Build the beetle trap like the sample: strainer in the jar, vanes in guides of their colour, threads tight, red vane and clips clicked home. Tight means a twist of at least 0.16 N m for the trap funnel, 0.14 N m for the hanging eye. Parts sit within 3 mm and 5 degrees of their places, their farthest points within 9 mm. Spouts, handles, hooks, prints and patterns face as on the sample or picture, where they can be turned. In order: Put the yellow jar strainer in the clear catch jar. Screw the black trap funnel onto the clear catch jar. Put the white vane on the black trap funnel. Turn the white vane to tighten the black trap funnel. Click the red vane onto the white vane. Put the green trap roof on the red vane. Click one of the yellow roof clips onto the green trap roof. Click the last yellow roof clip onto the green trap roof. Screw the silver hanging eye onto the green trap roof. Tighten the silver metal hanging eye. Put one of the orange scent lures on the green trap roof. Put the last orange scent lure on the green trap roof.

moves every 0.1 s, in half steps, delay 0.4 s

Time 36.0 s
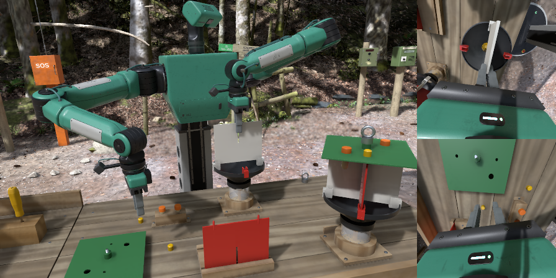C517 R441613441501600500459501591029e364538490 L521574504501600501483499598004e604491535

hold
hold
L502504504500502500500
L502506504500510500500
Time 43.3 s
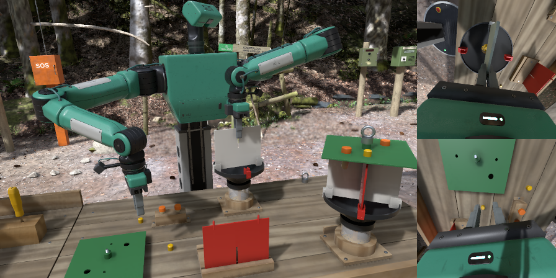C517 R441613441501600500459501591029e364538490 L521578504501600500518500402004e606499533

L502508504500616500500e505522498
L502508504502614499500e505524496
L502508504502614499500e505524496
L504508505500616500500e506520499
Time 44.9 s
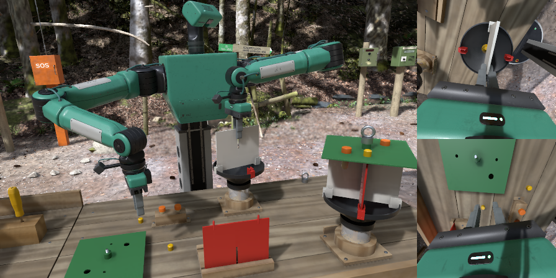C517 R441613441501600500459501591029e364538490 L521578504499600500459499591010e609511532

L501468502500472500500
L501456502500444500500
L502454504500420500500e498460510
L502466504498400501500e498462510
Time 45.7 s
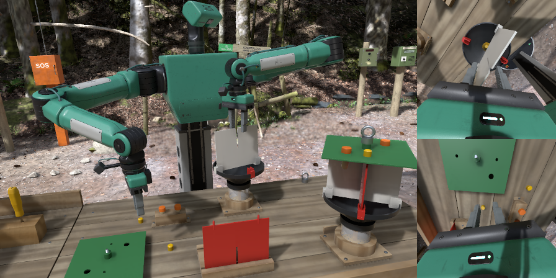C517 R441613441501600500459501591029e364538490 L521570504500600501426500568044e608505533

L501498502500382500500e494476505
L502498504500382500500
L502500504498382501500e492472506
L502504504498382501500
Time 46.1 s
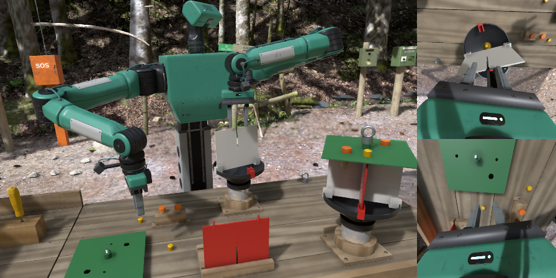C517 R441613441501600500459501591029e364538490 L521568504500600500401500488044e607498535

L502510504500384500500e488474503
L501526502501394502500e486484498
L501538502500408500500e488496492
L502542504500434500500e491506489
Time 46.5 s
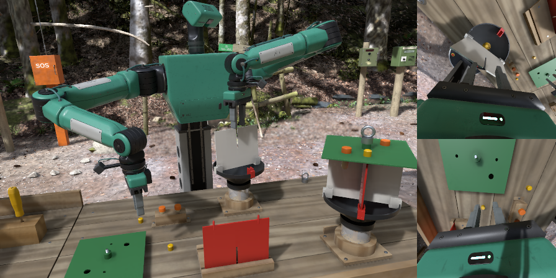C517 R441613441501600500459501591029e364538490 L521568504500600500447500415044e606492536

L503534503500458500460
L502518504500480500460
L501506502498496501465
hold
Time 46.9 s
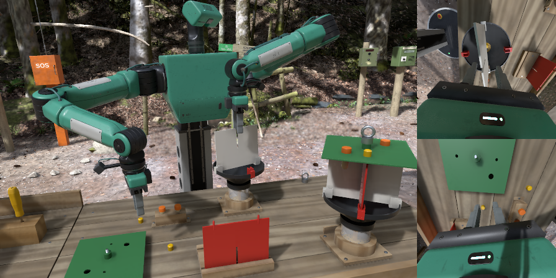C517 R441613441501600500459501591029e364538490 L521573504500600500523500403044e603488536

L501498502500500500500
hold
hold
hold
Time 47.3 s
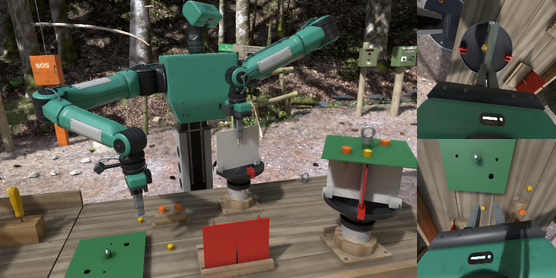C517 R441613441501600500459501591029e364538490 L521578504500600500541500409003e602489535

L502502504498502501500
L502506504498510501500
L501508502500538500500
L501508502500562500500e506518495
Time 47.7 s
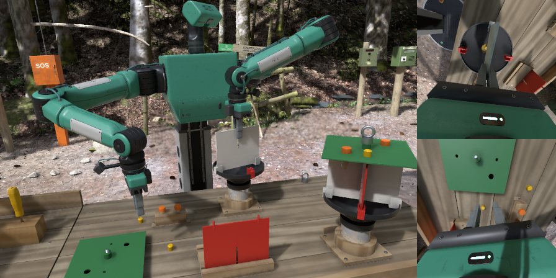C517 R441613441501600500459501591029e364538490 L521578504500600501541500409004e602489535

L503508501500566500500e505518496
L502508504500560500500e506520495
L502508504500560500500e506520495
L502508504500560500500e506518495
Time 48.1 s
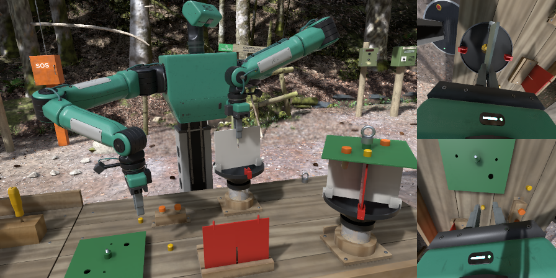C517 R441613441501600500459501591029e364538490 L521578504501600500523500403004e602491534

L503504503500538500500
L503502503500514500540
L502500504
L502500504
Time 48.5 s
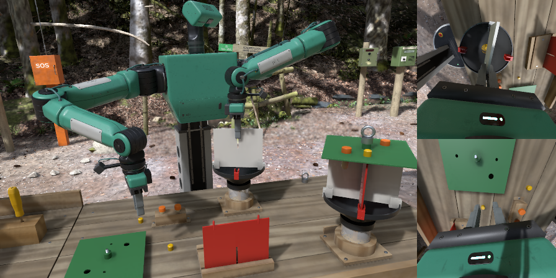C517 R441613441501600500459501591029e364538490 L521578504500600500477500403004e603493534

hold
L502496504500498500500
L502482504500486500500
L501468502500470500500
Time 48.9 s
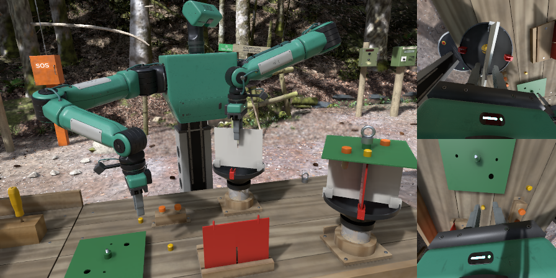C517 R441613441501600500459501591029e364538490 L521579504500600500466500406040e604494534

L501456502498446501500e496468515
L502454504498420501500e496458520
L502466504500402500500e491460515
L501480502500388500500e485462511
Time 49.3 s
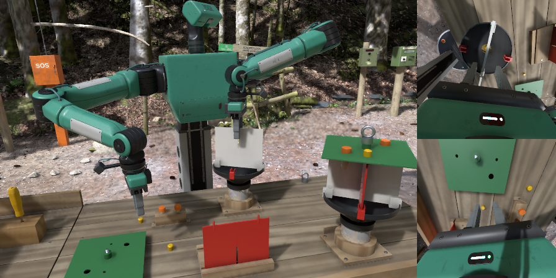C517 R441613441501600500459501591029e364538490 L521576504501600501473501404044e604494534

L501492502500384500500e483464510
L501496502501382502500e483466510
L502498504501382502500
L502498504500384500500e476462511
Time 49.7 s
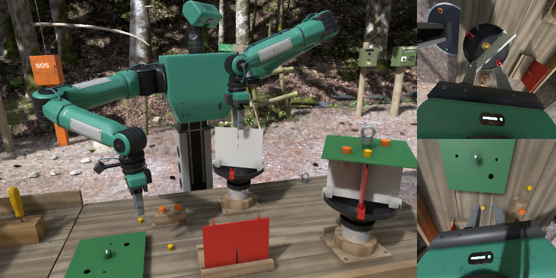C517 R441612441501600500459501591029e364538490 L521568504500600500535500406044e603485538

L502498504500384500500
L501500502498382501500e470458511
L501504502498384501500
L502510504500386500500e459462507
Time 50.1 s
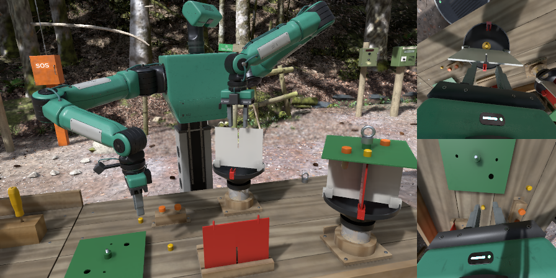C517 R441613441501600500459501591029e364538490 L521568504500600501595500469044e599477540

L502526504500394500500e453470499
L501538502500408500500e454480490
L501540502500434500500
L502534504498460501460
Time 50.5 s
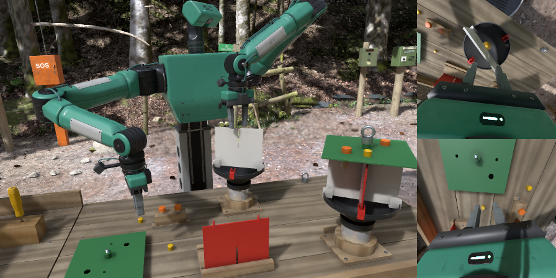C517 R441613441501600500459501591029e364538490 L521569504500600500584500553044e592467543

L502520504498480501460
L502506504500494500460
L502498504500500500478
hold
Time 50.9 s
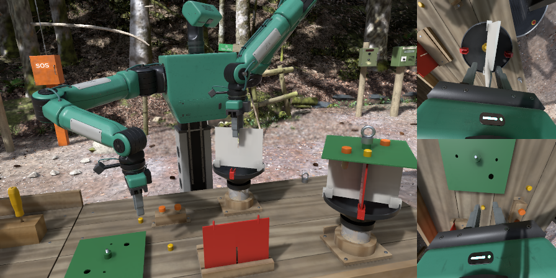C517 R441613441501600500459501591029e364538490 L521577504501600501539499592044e582462542

hold
hold
hold
L501502502500502500500
L501506502500510500500
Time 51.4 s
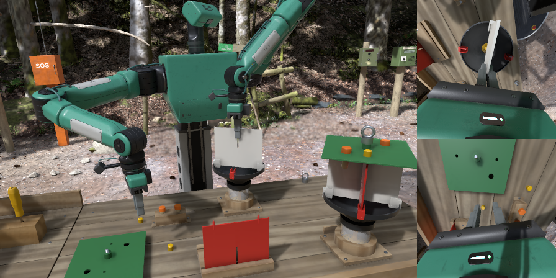C517 R441613441501600500459501591029e364538490 L521578504501600500534500594004e581462541

L502506504500536500500
L503508503500566500500e529532487
L503510503501588502500e535538484
L503510503500598500500e536544482
L502512504500600500500e533546481
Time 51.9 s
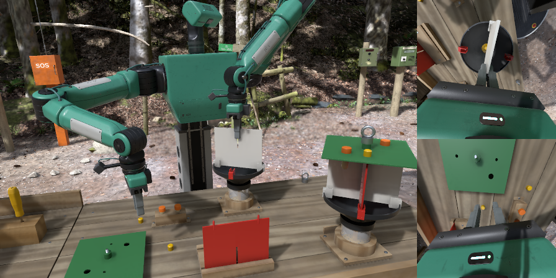C517 R441612441501600500459501591029e364538490 L521578504501600500540499592004e581463541

L503514503500600500500e530546484
L502514504500602500500e526544484
L503514503500602500500e524544485
L503514503500602500500e519544485
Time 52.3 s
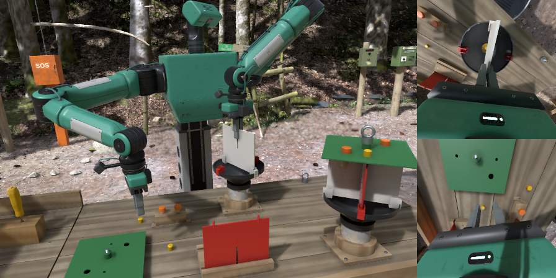C517 R441613441501600500459501591029e364538490 L521579504500600500588500547004e588469539

L503514503500602500500e520542486
L502514504499602498500e516538486
L503514503499602498500e514538487
L503514503500602500500e515536489
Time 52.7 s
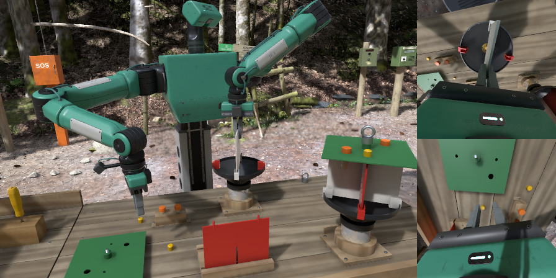C517 R441613441501600500459501591029e364538490 L521579504500600500596500473004e594477537

L503514503500600500500e513534490
L503514503499590498500e508530490
L503514503499578498500e507528490
L503514503499560498500e505522491
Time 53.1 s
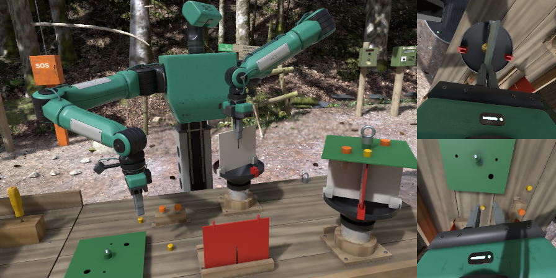C517 R441613441501600500459501591029e364538490 L520579504500600500550500414004e599484536

L503514503499544498500e503518492
L502514504499532498500e501514493
L502514504499522498500e499512494
L503514503500516500500e498510495
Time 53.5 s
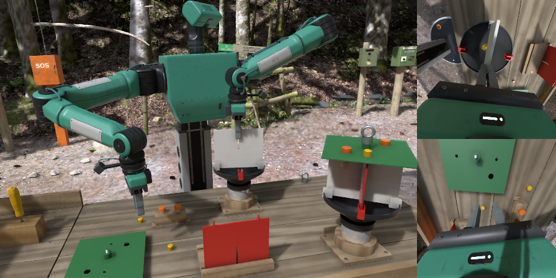C517 R441613441501600500459501591029e364538490 L521579504500600500491500400004e601489535

L503514503500512500500e500508496
L502514504499510498500e497510493
L502514504499508498500e497510493
hold
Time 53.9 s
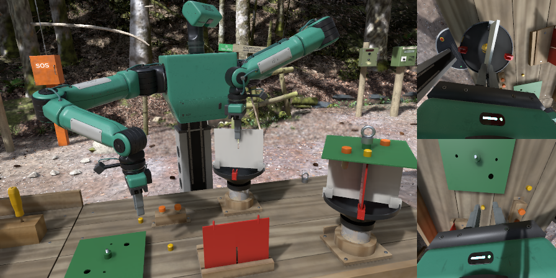C517 R441613441501600500459501591029e364538490 L521579504500600500472500404004e602490534

hold
hold
L503506503
L503500503499504498536
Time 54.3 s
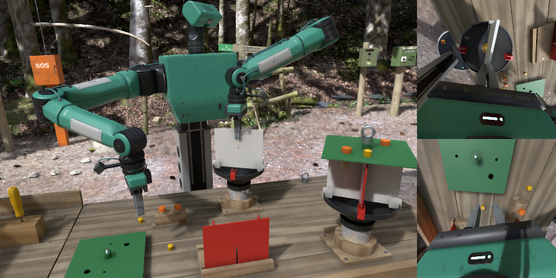C517 R441613441501600500459501591029e364538490 L521579504500600500467500405004e602491534

L502498504
hold
hold
hold
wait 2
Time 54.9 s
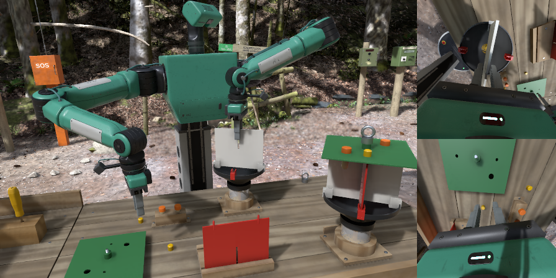C517 R441613440501600500459500591029e364538490 L521579504500600501466501406029e602491534

hold
hold
R513496499 L502488504
R527492492500502500500 L502472504
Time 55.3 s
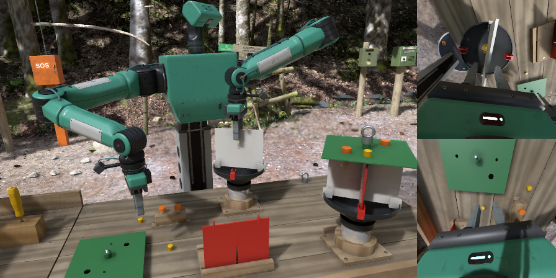C517 R441612441501600500459501591029e364538490 L521579504501600500466500406040e602490534

R552484483499504503500 L503452503
R574478475499506503500 L508438503500496500500e510474522
R588470471500508500500 L536440512501488502500e531474543
R592462471500508500500 L568454524501480502495e555484563
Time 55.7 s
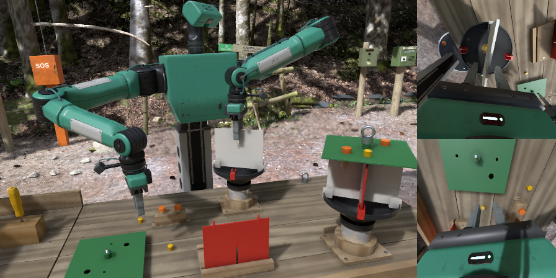C517 R442612440501600500459501591029e364538490 L521578504501600500466500406040e602490535

R593454473498508501500 L587476531500476500500e570500572
R593452473497510499500 L594500534500476500497e571514573
R593460473499510498500 L594524532500478500500e567526571
R595470472500510500500 L588538530500480500500e560534565
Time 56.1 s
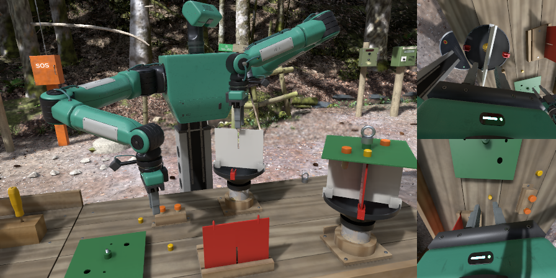C517 R457608435500600500463500593029e377538482 L524566505500600500469500405040e606484541

R598482473500510500500 L583550528499480498500e555540559
R601490472500510500500 L580556525499480498500e550544557
R601498472498510501500 L580558525500482500500e543548557
R599504471497508499500 L580560525500482500500e543550562
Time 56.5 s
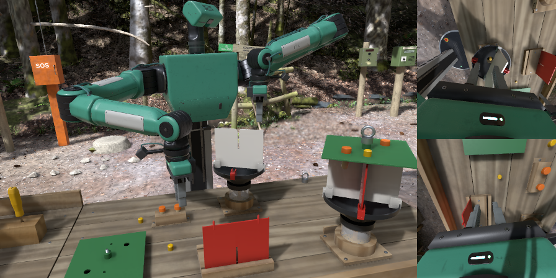C517 R477599429501600500469500595029e395536474 L543566512500600500487500401032e621486558

R591510472497508499500 L580558525500482500500
R577516476497508499500 L580554525501482497500e538566564
R550518484497506499500 L581552525501484497500
R523518492 L581550525500484500500e527562574
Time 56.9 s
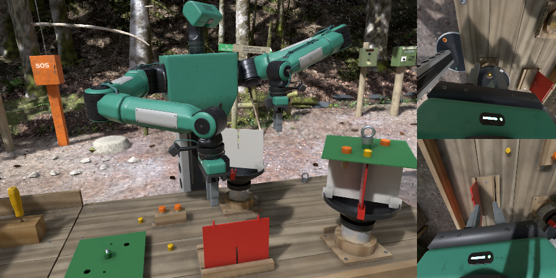C517 R499597423500600501477499597029e418535469 L561578517500600500501500400032e632496572

R505512498 L574542523500486500500e521558572
R498506501 L566536520499488498500
R496502502500500500500 L546524514499490498500
L528514509
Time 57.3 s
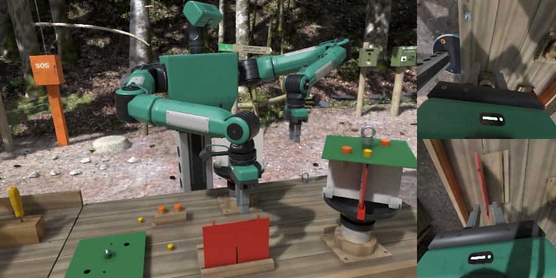C517 R517600418500600500482500598029e438537470 L580590522500600500515500401032e641509587

L512506503499498498500
L503500503
L499498503500498500500
hold
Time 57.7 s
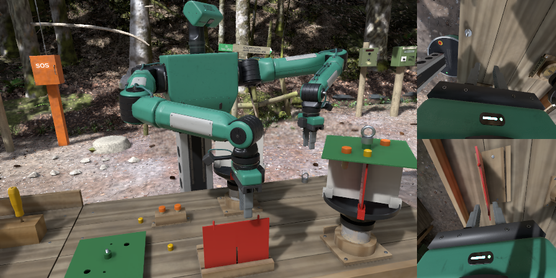C517 R518602417500600500483500598029e440538470 L594599526499600500524500403032e644519601

hold
hold
hold
R496498502 L496496500
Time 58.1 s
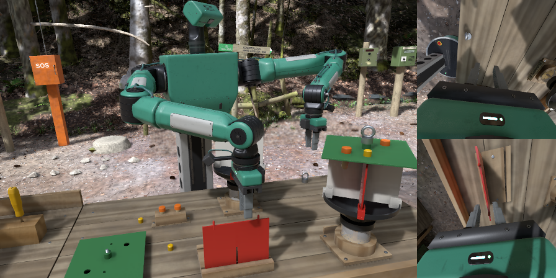C517 R518602417500600500483500598029e440538470 L596600527500600500525500403032e644519603

R494498501 L493496499
hold
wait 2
R497508503
R497520503
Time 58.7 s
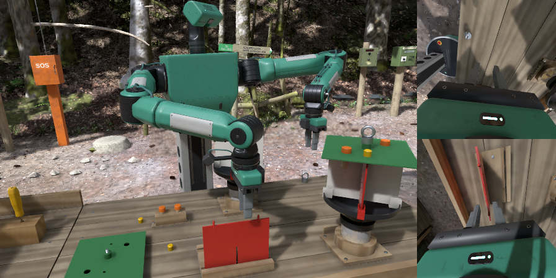C517 R517602417500600500483500598029e440538470 L596599526499600500526500403032e644519603

R496540502
R496558502
R497570503502502499500
R496570502
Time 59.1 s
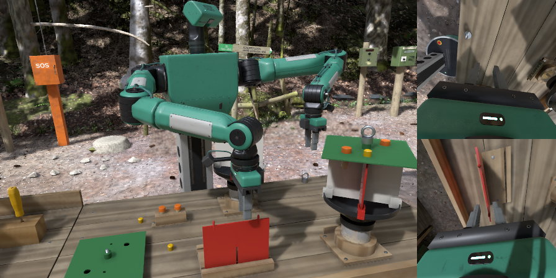C517 R517604417500600500483500598029e440539470 L596600526499600500526500403032e644519602

R495562504
R497548503
R496534502
R496524502
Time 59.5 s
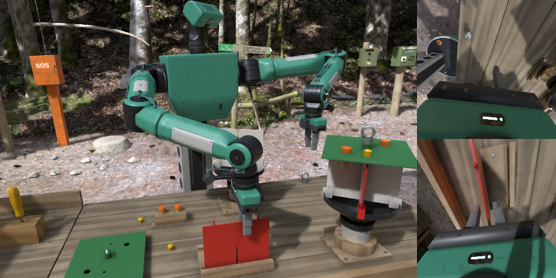C517 R517617417500600501484499599029e442545471 L596600526499600500526500403032e644519602

R496512502
hold
hold
R499496503500500500471
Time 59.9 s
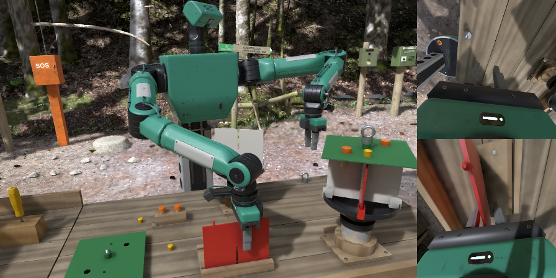C517 R517627417500600501484499599029e444551473 L596600526499600500526500403032e644519602

hold
hold
R496498502
hold
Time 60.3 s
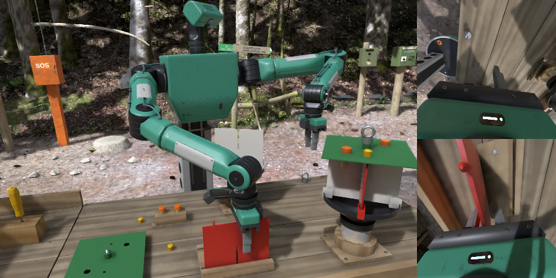C517 R517629417500600501484499599026e444552473 L596600526499600500526500403032e644519602

hold
R497486503
R497470503
R497448503500498500500
R497430508500496500500
R500414524500488500500
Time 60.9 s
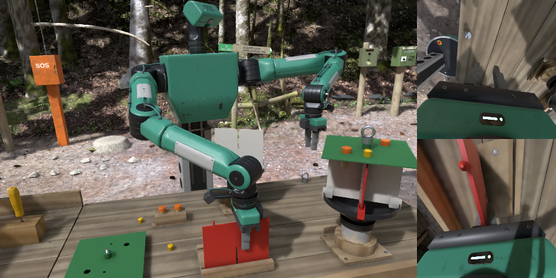C517 R517628417500600501484499599004e445552473 L596600526499600500526500403032e644519602

R500408539500478500500
R498406549500474500500
R499408555502474499500
R500410559502474499500
